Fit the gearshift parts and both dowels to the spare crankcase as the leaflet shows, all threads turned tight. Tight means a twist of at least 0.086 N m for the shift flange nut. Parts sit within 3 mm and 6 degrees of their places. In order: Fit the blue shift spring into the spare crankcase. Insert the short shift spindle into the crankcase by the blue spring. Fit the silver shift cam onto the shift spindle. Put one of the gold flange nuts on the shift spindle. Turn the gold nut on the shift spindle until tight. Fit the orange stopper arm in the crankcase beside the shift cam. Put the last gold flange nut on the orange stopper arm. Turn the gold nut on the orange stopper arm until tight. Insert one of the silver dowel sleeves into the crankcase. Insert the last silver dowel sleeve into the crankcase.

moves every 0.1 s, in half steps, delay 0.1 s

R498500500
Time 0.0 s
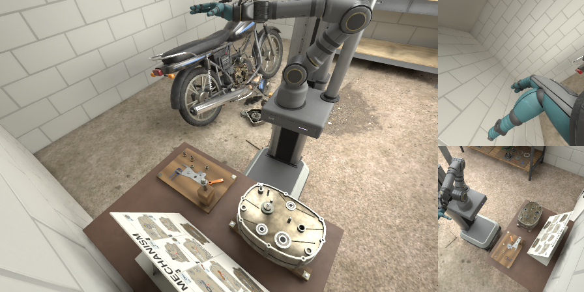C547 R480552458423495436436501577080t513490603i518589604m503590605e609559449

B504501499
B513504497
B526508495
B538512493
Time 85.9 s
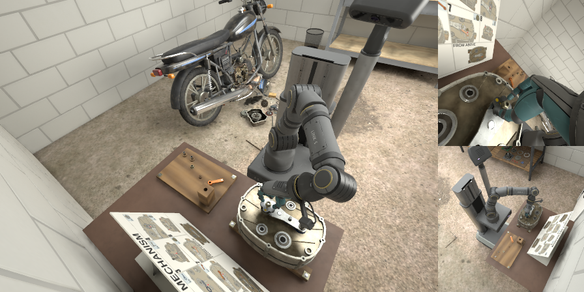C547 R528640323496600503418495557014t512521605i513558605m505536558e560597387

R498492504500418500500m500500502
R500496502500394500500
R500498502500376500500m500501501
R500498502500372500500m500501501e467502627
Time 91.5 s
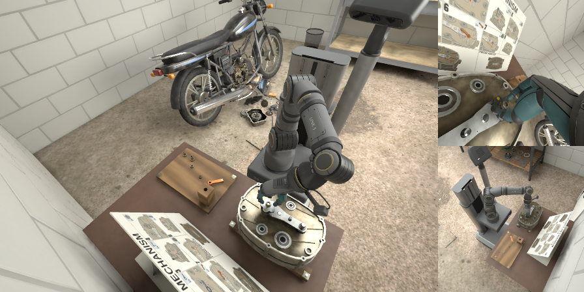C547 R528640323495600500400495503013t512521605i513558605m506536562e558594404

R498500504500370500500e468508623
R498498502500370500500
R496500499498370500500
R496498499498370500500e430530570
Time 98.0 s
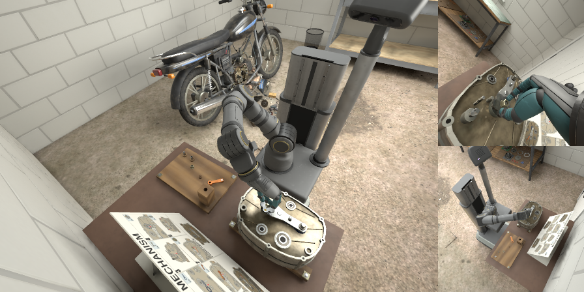C547 R527640323505600497584494446008t513525604i513554605m505537562e510616411

R502500500500472500500t500504500i500495500
Rt500504500i501495500
R500500502500500500500t500504500i500499500
R498500500500522500500t500501500i500497499
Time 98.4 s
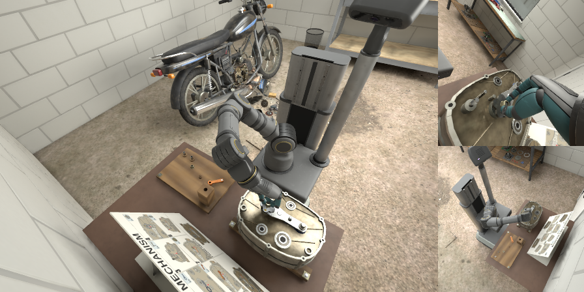C547 R528640323505600498590494457003t513528605i513551606m505537562e509617407

R498498500500548502500t500506498i501491497e520482549
R500498502500578502500t501512496i502485495m500500497
R499498504500600500500t502516494i503482493
R499498504500612498500t502515494
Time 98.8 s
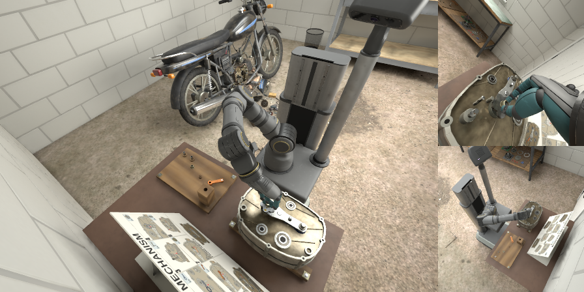C547 R528640323503600496566495425001t512530604i513550606m505537560e515612419

R500500502500616500500m500500497e614440573
R500500502500616500500
R500498500500616500500m500500497
R500500500500616500500e620462507
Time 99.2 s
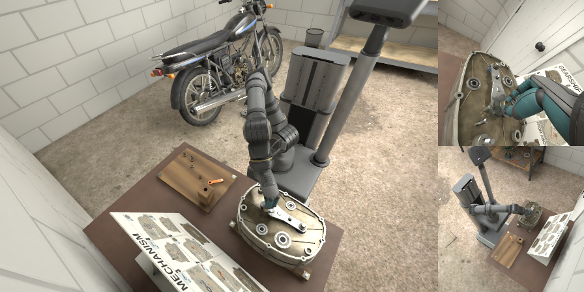C547 R528640324500600495500495400001t512530604i513550606m505537557e537602429

R500500500500616500500
R500500500500614500500m500500498
R500500500500614500500
R500498498500616500500
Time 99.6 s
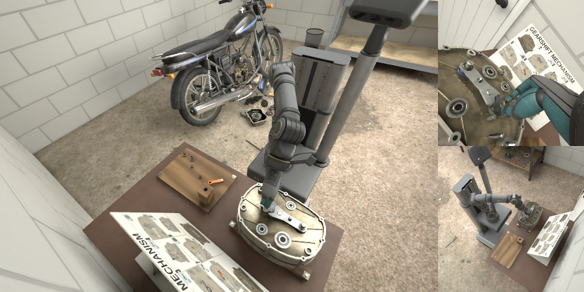C547 R528640324497600496441495419001t512530604i513550606m505537555e551598427

R500498498500616500500m500500498
R500498498498616500500
R500498498498614500500
R500500498500614500500
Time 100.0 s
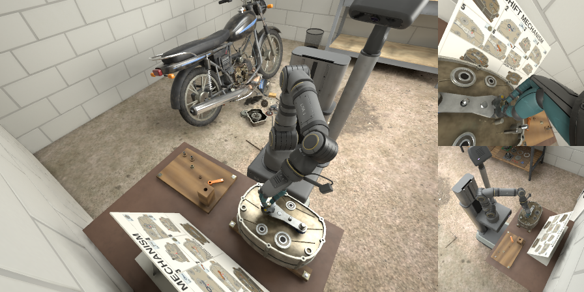C547 R528640323495600499401495487001t512529604i513549605m505537553e559594409

R498500498500612500500
R498498500500600500500
R498498500500580500500t503511496i502487495
R498498500502550500500t501504499i501496499
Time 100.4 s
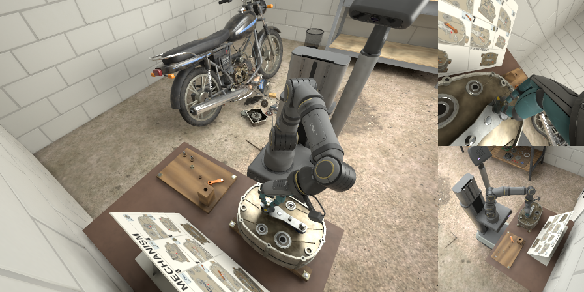C547 R528641323495600502410495543001t512529604i513549605m505537553e558595394

R498498500502524500500t501500500i500501500
R498498500500508500500t500499500i500502500
Rt500499500
Rt500498500i499502500
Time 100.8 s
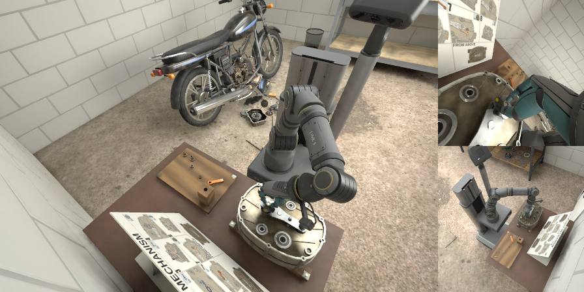C547 R528640323496600503418495557004t511527604i513552606m505537553e558597387

Rt501494500i500506500m500500501
Rt501493500m500498503
Rt501496500i500504500m500499506
hold
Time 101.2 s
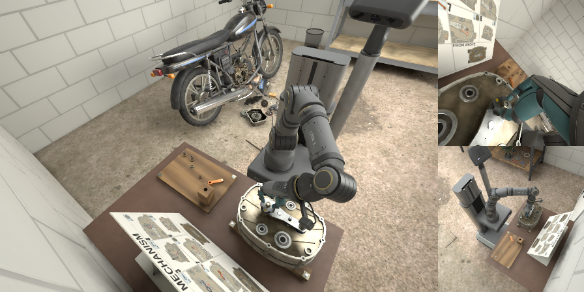C547 R528640323496600503418495557012t512522604i513557606m506536555e558597387

R498498502500484500500m500500505
R498496502500458500500m500501503
R500494502500424500500m500501503
R500496502500396500500
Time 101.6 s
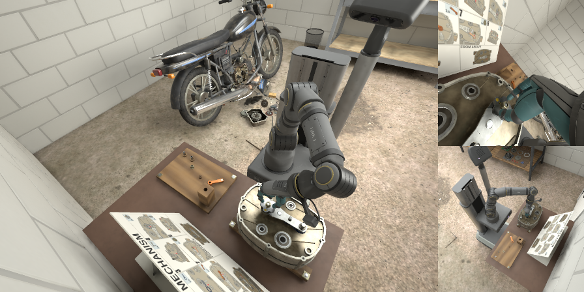C547 R528640323495600502408495538013t512521604i513558606m506536561e558596393

R500498502500380500500
R498498504500374500500e492496626
R498498504500374500500
R498498502498374498500
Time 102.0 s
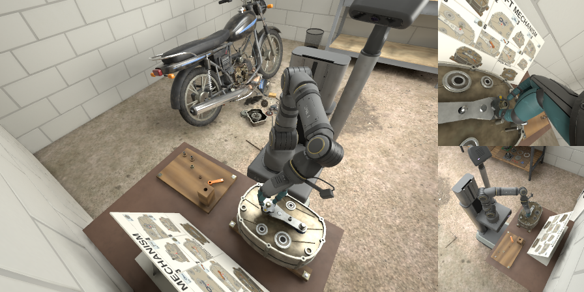C547 R528640324495600499407495463013t512521604i513558606m506537562e557594415

R496500501498374498500
R496498499498372500500e445524567
R496498499498372500500
R496498499498372500500e396530521
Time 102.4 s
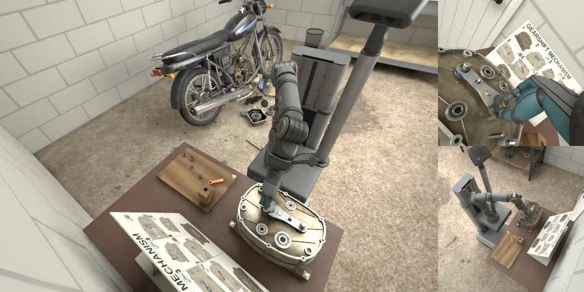C547 R528640324498600495461495408013t512521604i513558606m506537562e549598428

R494498499500372500500
R494502499500372502500e371540471
R494502497500372502500
R497506496498372500500i500498500e375556423
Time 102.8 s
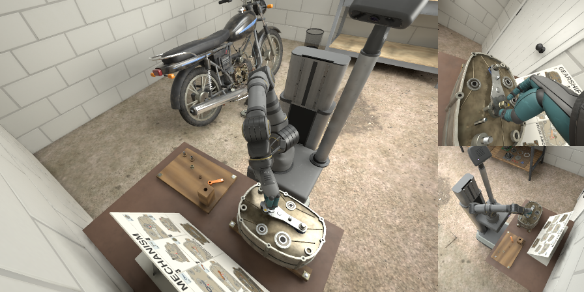C547 R528639324502600495538495408013t512521604i513558606m506537562e527605425

R497506496500384500500t500504500i500494500
R499506496500400500500
R500504498500430500500t500504500i500494500
R502502498500462500500t500504500i500499499
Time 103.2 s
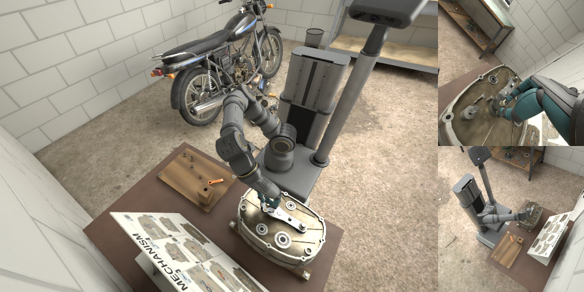C547 R528640323505600497586494449007t512525604i513553606m506537562e512614410

R500500500500486500500t500504500
R500498500500496502500t500504500
R500500500500512500500t500504500
R500500500500534500500t500504500i500501500
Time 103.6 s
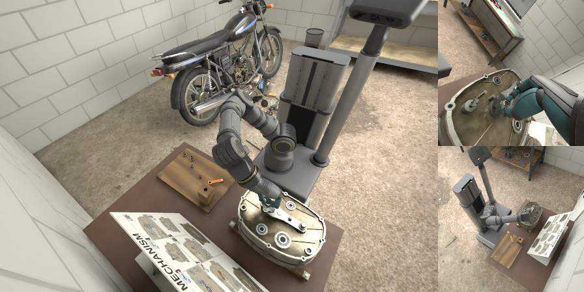C547 R528640323505600497589494454004t513529604i513553605m506537562e511614409

R500500502500564500500t500503499i500497500
R500498502500588500500t501509497i501491498m500500498
R502498502500602500500t502514494i502486495m500500497e586452582
R500500502500608500500t503515494i503486494
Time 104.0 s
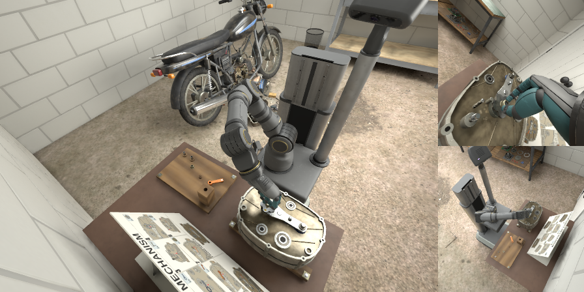C547 R528640323503600496557495418001t512530604i513552605m506537561e522607421

R500500500500608500500t503515494i503485494m500500497
R500500500500608500500e612462537
R500500500500608498500m500500497
R500498500500610500500i501486495
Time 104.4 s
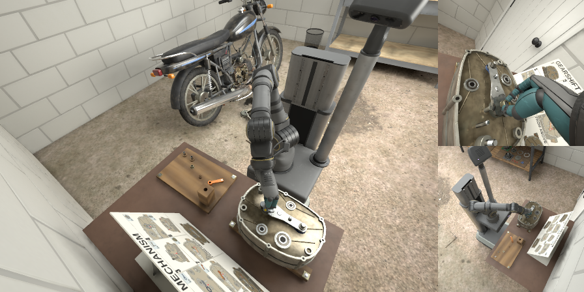C547 R528640324499600495493495400001t512531604i514551605m506537557e542600429

R500498500500610500500
R500500498500610500500m500500498e571480467
R500500498500610500500
R500498498500610500500
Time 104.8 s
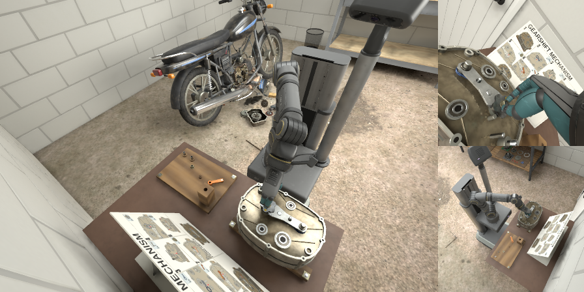C547 R528641324496600497432495427001t512531604i513551605m506537555e556596424

R498498498498600500500m500500498
R498498498498586500500t502514495
R496498498498560500500t501507498i501494498m500500499
R496498498500534500500t500501500i500501500m500500501
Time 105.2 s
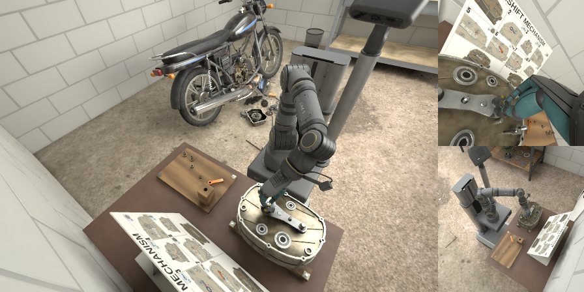C547 R528640324495600498405495470001t512530604i513550605m506537553e559594415

Rt501500500i500502500
Rt501500499i500502500
R498500500t501499499i500503500
Rt501498499i500504500
Rt501497500i500503500
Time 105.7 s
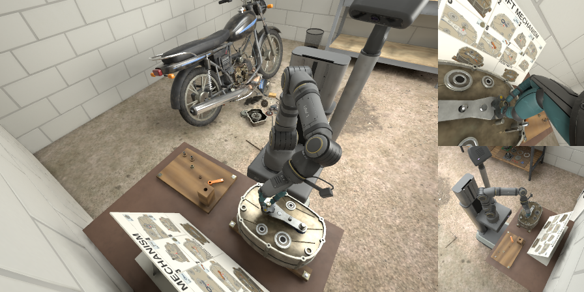C547 R528640323495600499402495479006t512527604i513553605m506537555e559594411

Ri500501500
R498498500500482500500t501497500m500500502
R498494502500454498500t500497500i499501500m500499505
R500494502500418498500m500500505
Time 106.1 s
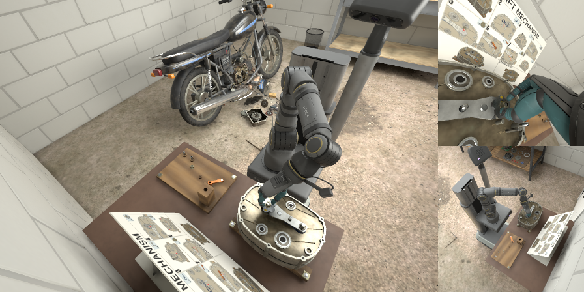C547 R528640323495600499403495477009t513524604i513555605m506537555e559594411

R499496504500388498500i500502501m500500502e475516585
R500498502498370500500t500499501m499500502
R496498501498362500500
R494498499498360500500m500500503e407524536
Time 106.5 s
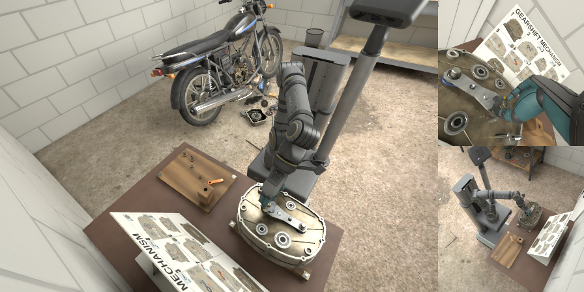C547 R528640324498600496443496418013t512522604i513558606m505536560e553597427

R494500499498360500500m500500502
R494502499498360500500e370534477
R494504497498360500500m500500501
R496506498498372500500e378544430
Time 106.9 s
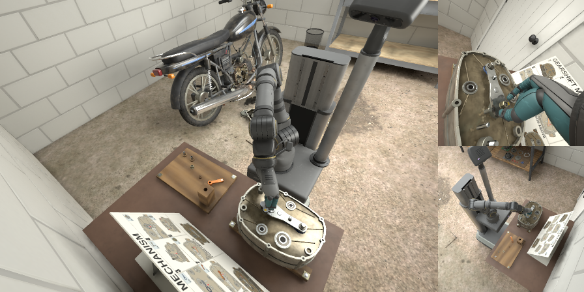C547 R528639324501600495515495401013t512521605i513558606m505536562e537601428

R499506496500394500500t500502500i499499500
R499506496500428500500t500506500i500494500
R500504498500460502500
Rt500506500i500493500
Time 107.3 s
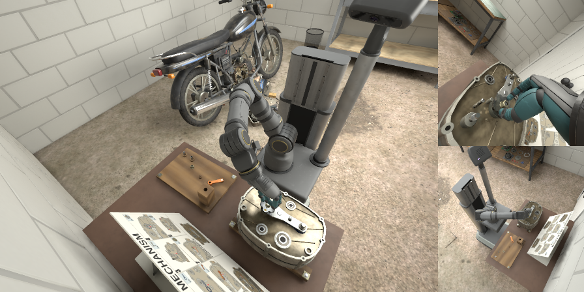C547 R528640323505600497574494433010t513523605i513556606m505536562e519608416

R500498500t500506500i500493500
Rt500506500
Rt500502499i501496499
R498500500t502514495i503485494m500500499
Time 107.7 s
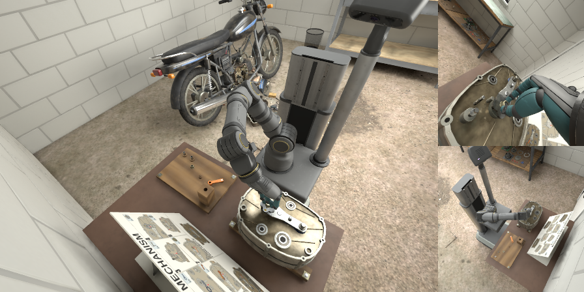C547 R528640323504600496579494438003t513528605i513551607m505536562e517609414

Rt503525489i505475488m500500497
Rt504531484i506470483
Rm500500497
Ri506469483m500500497
hold
Rm500500497
hold
R500500500500520500500
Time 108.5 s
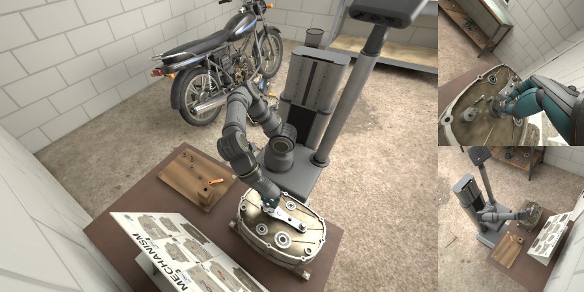C547 R528640323504600496578495438000t513531604i514549606m505537556e517609414

R500498500500548500500m500500498
R500498502500574500500
R500500500500586500500
R500500500500590500500m500501498e584470549
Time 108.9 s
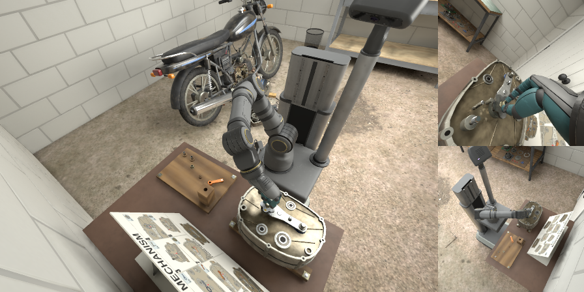C547 R528640323503600496561495421000t512530604i514549606m506537555e523606420

R500500500502588500500
R500500500500588498500
R498500500500588498500
R498500500500582500500
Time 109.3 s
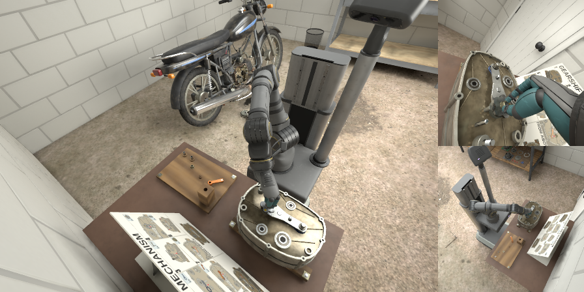C547 R528641323500600495504495400000t510530604i514549606m506538553e543599428

R498500500500570500500t509530485i506470483
R498500500500562500500
R496500501500558498500
R498500502500556498500
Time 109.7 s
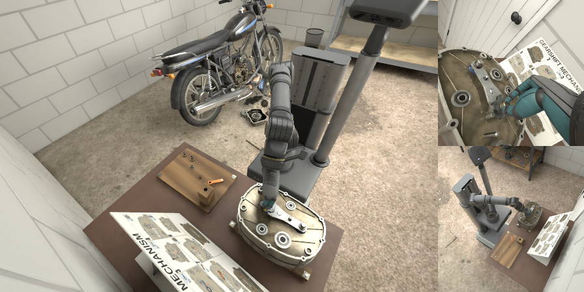C547 R528641323498600495461494408000t510530604i514549606m506538553e553597427

R498500502500556500500
R498500502500556500500
R498500502502556500500
R496500501502556500500
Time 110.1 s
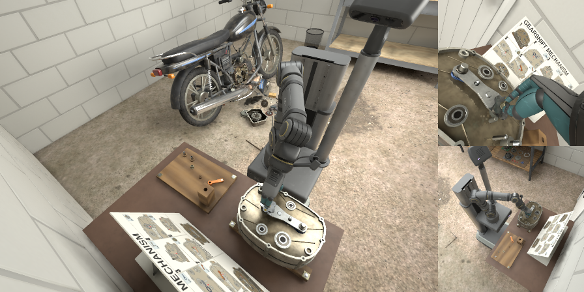C547 R528641323497600496435494424000t509530604i514549606m506538553e558596425

R496500501500556500500t512530484
R496500503500558500500
R498498504500558498500
R498500504502546498500t516530484i506472484
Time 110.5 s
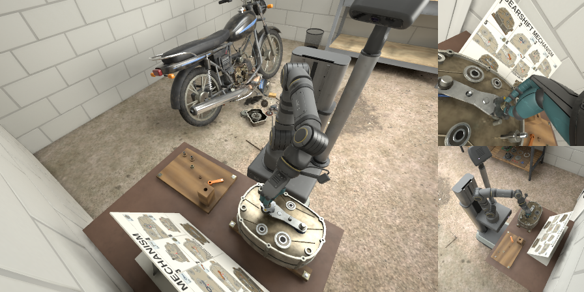C547 R528641323495600497411494454000t506531604i514548606m506538553e560595416

hold
hold
R497498506500502500500t519531484i505473485
hold
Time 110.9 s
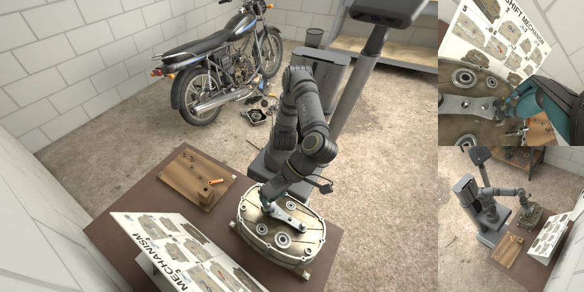C547 R528641323495600498405495468000t505531603i514547605m506538553e560594413

hold
R499498506502504498500t520531483
R499498506502512498500
R499498506500524498500
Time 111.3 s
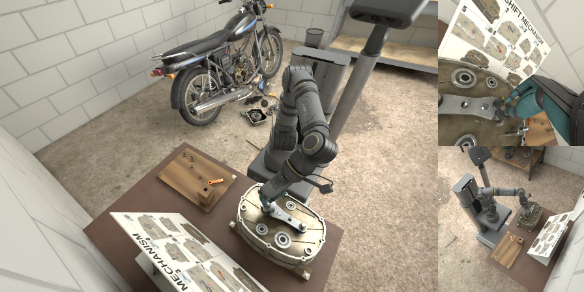C547 R528641323495600498405494469000t505531603i515547605m506538553e560594413

R499498506500540498500t521531483
R499498506500548500500
R499498504502548500500
R499498506502540500500
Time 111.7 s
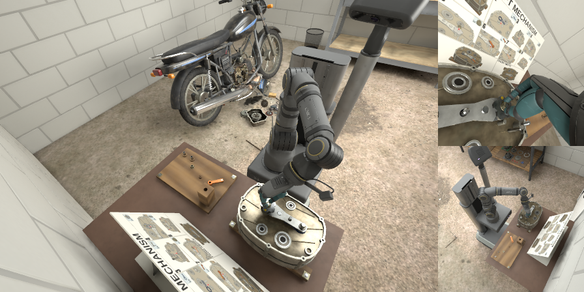C547 R528641323495600499400494492000t506531603i515548605m506538553e560594406

R502498496500524498500
R501498490t506527486i506473484
hold
Rt504518490i505476485
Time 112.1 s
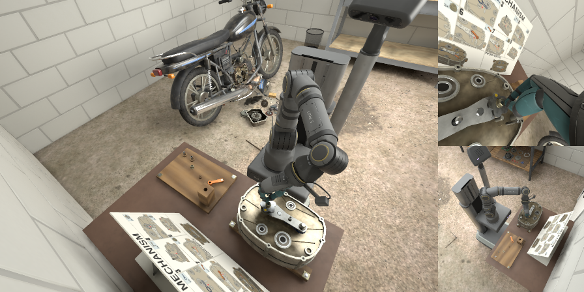C547 R527640325495600501400495508000t511543600i514542603m506538553e559594403

Ri505478486
R500500498500500500500
hold
R502500498t508513493
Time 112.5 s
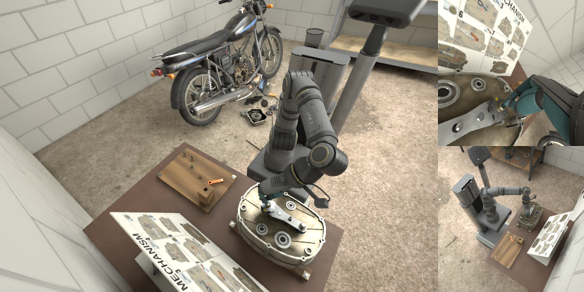C547 R526640324494600500400494508000t508546598i515539602m505538553e559594403

Ri504480488
hold
R500500500500500500500t507513492i505481488
Ri505481488
Rt506513491
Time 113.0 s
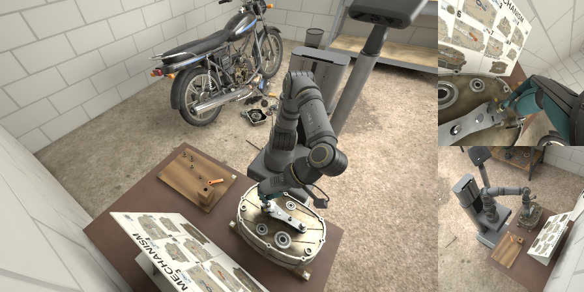C547 R526640324493600500401493509000t508546598i515537602m505538553e559594403

Ri506483490
Rt506512491
R500500500500500500500t505512491
Rt505512492
Rt505511493i507485490
Rt505510494i507486490
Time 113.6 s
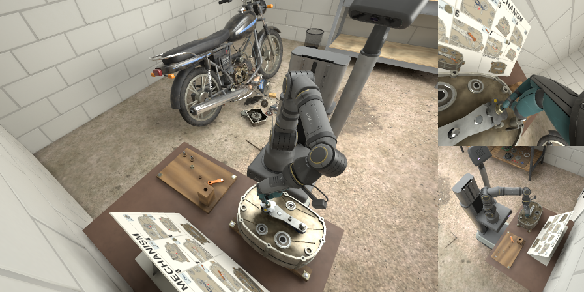C547 R525640324493600500401493509000t507546596i516535601m505538552e559594403

hold
Rt504509495i507488490
Rt503501500i503495495m500500502
Rt501484506i503513503m500499506
Rt499473507i501525505
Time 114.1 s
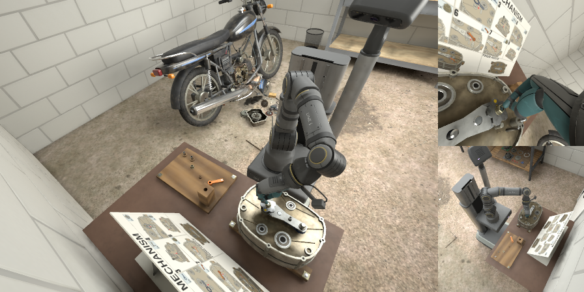C547 R525640324493600500401493509000t507544598i516536600m505537554e559594403

Rt499474506i501525505m500499507
Rt502482504m500500505
Rt506488503i499506501
Rt504496501
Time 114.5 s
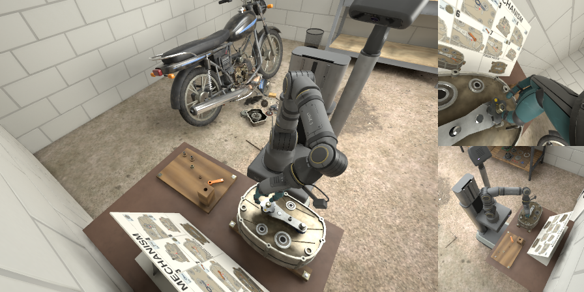C547 R526640324493600500401493509017t508519604i516560605m505537562e559594403

R500500500t503500500i499499500
R511504493501498496500i499499500
R520508486501496494500i498499500
R520508488t501501500
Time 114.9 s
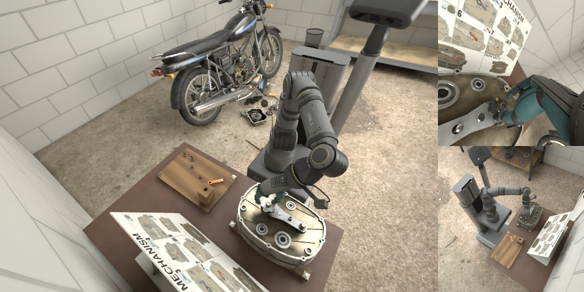C547 R528641323495600500400495508017t511519604i515560605m505537562e559594402

hold
hold
R498500500t501501500i499499500
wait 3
R494498503500498500500t501502500i500497500
R489496505500496502500t501508498i501492498m500500499
